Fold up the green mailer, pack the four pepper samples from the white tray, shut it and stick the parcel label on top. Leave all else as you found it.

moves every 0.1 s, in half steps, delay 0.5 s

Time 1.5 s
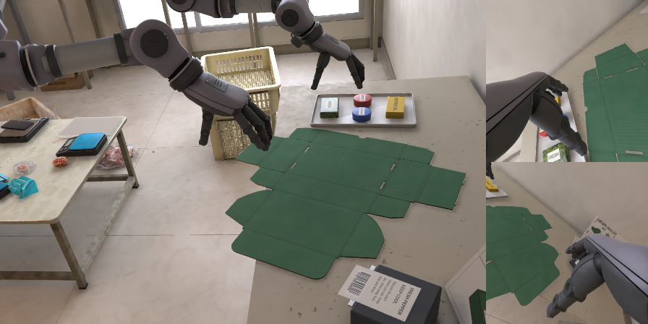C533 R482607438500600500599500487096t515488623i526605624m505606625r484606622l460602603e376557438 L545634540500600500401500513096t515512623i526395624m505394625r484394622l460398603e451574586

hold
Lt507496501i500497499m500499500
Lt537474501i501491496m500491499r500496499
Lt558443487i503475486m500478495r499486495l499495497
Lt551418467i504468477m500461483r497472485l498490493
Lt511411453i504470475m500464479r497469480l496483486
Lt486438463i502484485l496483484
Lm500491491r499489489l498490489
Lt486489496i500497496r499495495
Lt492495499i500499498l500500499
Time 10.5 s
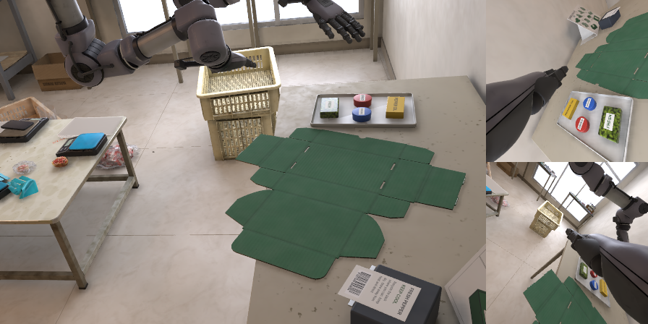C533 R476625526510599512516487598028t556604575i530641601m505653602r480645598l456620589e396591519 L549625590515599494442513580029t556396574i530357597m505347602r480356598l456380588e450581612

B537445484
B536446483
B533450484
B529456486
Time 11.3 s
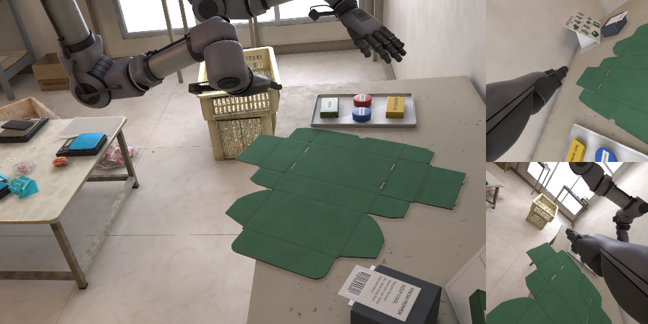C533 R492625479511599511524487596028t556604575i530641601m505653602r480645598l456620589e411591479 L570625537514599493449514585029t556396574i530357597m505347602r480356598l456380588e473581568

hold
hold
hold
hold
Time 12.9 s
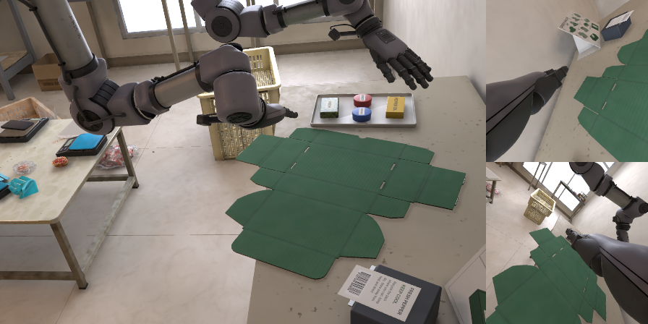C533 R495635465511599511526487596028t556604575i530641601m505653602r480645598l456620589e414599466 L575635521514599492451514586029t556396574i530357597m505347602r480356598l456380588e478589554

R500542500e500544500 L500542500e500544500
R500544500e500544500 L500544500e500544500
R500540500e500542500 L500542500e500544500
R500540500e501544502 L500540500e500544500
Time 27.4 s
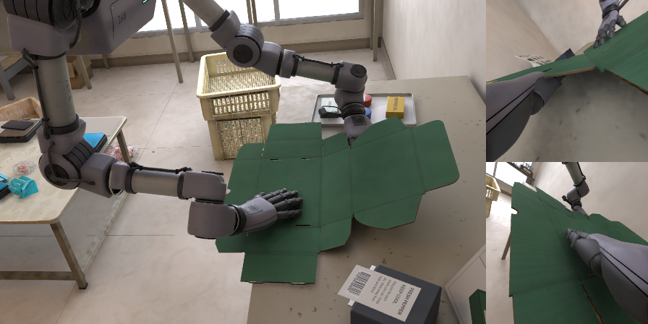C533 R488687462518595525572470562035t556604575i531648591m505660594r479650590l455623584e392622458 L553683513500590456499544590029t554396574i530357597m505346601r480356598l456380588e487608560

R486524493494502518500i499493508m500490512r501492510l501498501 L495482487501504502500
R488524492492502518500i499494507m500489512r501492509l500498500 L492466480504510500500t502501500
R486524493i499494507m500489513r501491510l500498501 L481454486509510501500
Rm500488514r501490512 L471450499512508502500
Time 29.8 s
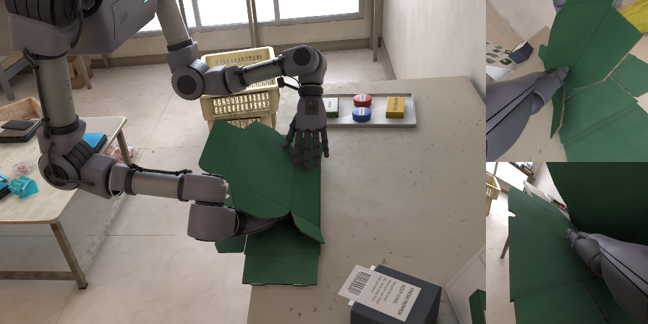C533 R489687462520595525572469562029t556604575i530642598m505654601r480645597l456621587e392622457 L519669521492599506513495599032t558397574i531354593m505346602r480356598l456379588e451622549

Rm500479519l500499501 L560510482471490486500t499499500i500498498
Ri499495505l500501500 L561520481472488485500t499499500l499497496
L560530482473484487500
Rr502483515l500501499 L557536481476482488500
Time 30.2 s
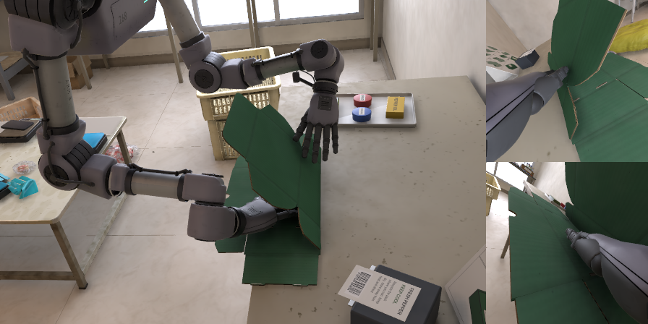C533 R489687462520595525572469562030t556604575i530642598m505654601r480645597l456621586e392622457 L528665518482598493517510598029t557397574i530358599m505346602r480356598l456379587e465619555

L536528487484486492500
Ri499496505 L515512494t501501500
Rr502482516
Ri499496504m500479518 Lt501500500
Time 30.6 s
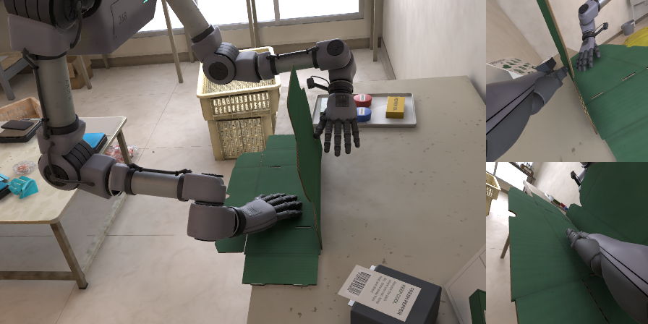C533 R489687462520595525572469562030t556604575i530642598m505654601r480645597l456622586e392622457 L541667514491596473511528595029t555396574i530356597m505346602r480356598l456381589e474616559

Ri499496504
Rl500501497 Lt499499500
Rm500478518l500502497 L493502499t501500500
Ri499497503l500502496 L492504497
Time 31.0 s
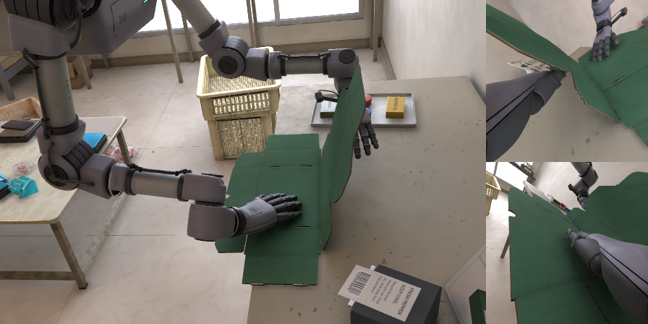C533 R489687462520595524572469562030t556604575i530643598m505654601r480645597l456621587e392622457 L548671512497593464506537593029t555396574i530356597m505346602r480356598l456380588e477614560

Rl500502496 L492504497t502501500
Rl500502496 Lt502501500
Rm500478519l500502496 L495502498
Rl499502495
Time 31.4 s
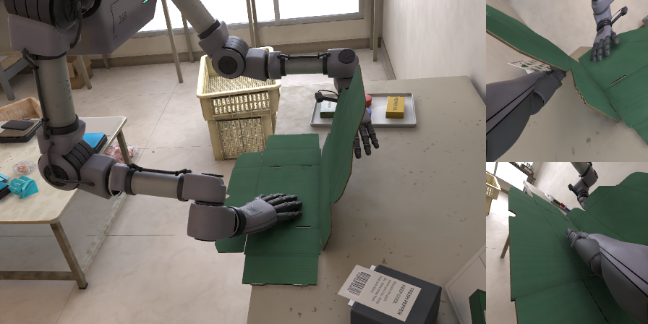C533 R489687462520595524572469562030t556604575i530642598m505654601r480645597l456621587e392622457 L548671512497593464506536593029t555396574i530356597m505346602r480356598l456380588e477614560

R483532496l499503494 L496502500
R487532510i500498503l500501498 L498502512
R491532521l500500499 L503502523
R492532529m500477519 L504500526
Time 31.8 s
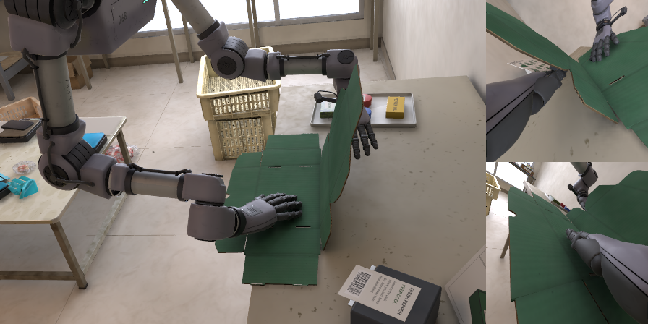C533 R489687462520595524572469562029t556604575i530642598m505654601r480645597l456621586e392622457 L548672512497593464505537593029t555396574i530356597m505346602r480356598l456380588e476614560

R493532531i500498502m500478519l500500499 L504500524
R490532523 L501500517
Rl500502498
R487534510r502484514
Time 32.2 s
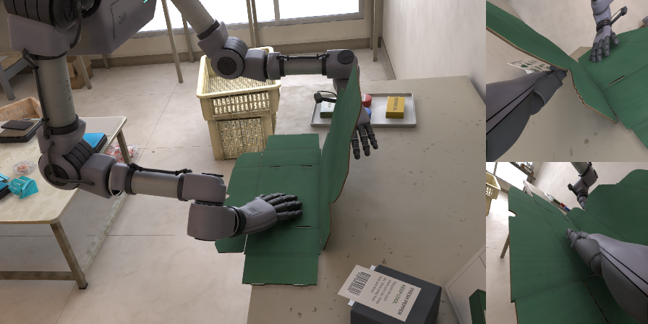C533 R489686462520595524572469562029t556604575i530642598m505653602r480644598l456621587e392622459 L548672513497593463506537593030t556396574i530356597m505346602r480356598l456380588e477614561

Ri500499500m500480517l500502497
R487534510i500500499r502485514l499502497
Lt501500500
Ri500501499m500481516r502485513 L499500507t501500500
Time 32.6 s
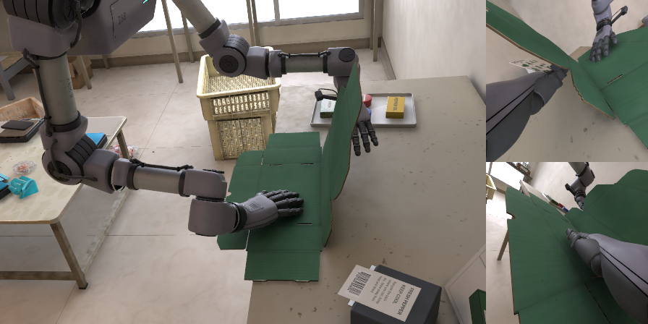C533 R490686465521595525573468560028t556604575i530641599m505652603r480643599l456620588e392621462 L549672516497593463505537593030t556396574i530356597m505346602r480356598l456380588e478614563

Rr502485513l500501498 L500500511t500499500
Ri500501499r502486513 L501500513t501500500
Rl500502498 Lt501501500
Rm500481516l500501498
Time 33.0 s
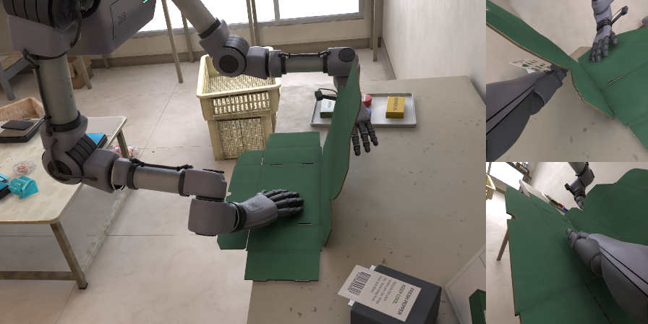C533 R490686465521595525574468560029t556604575i530642598m505652603r480644599l456621587e392621462 L548672515497593463505537593030t556396574i530356597m505346602r480356598l456380588e478614563

Rl500501498 Lt499500500
Rr502486513 Lt499499500
Rm500481517 Lt498499500
hold
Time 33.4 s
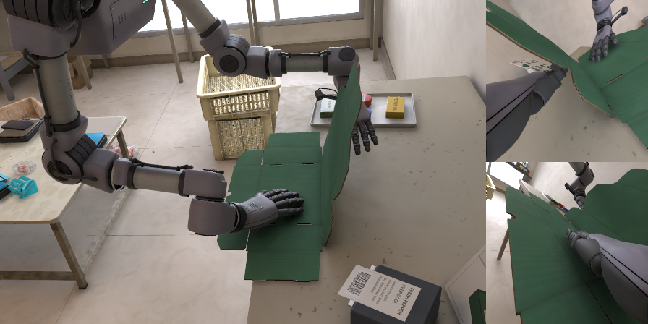C533 R490686465521595525574468560029t556604575i530643597m505653602r480644598l456621587e392621462 L549672516497593463505537593030t556396574i530356597m505346602r480356598l456380588e478614564

Lt501500500
Rm500481517
L495500526508500499500
L491498558519498499500t499500500
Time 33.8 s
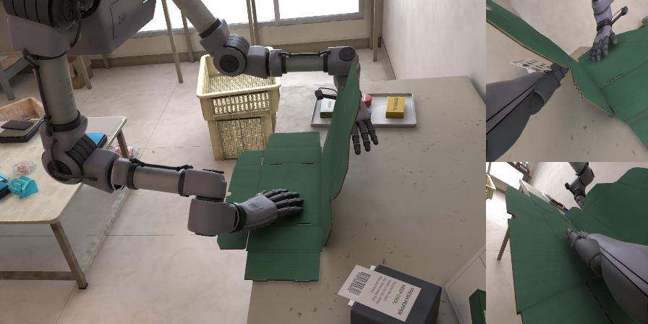C533 R490687465521595525574468560029t556604575i530643597m505653602r480645598l456622585e392621462 L549672516497593463505537593029t555396574i530356597m505346602r480356598l456380588e478614564

Rr502485513 L486498586530496499500t501500500
L486496597534496499500t497499500
L485504595530496499500t498500500
L483516596522496500500t502501500
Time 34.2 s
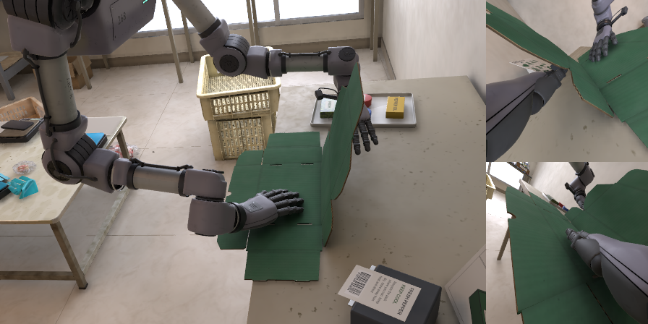C533 R490687465521595525574468560030t556604575i530643597m505653602r480645598l456622585e392621462 L549672518498594465506535593029t555396574i530356597m505346602r480356598l456380588e477614564

L473518576511502500500t505502500
L461504546498512501500t504501500
L446492522494514500500t503501500
L438488508497506499500i500499499
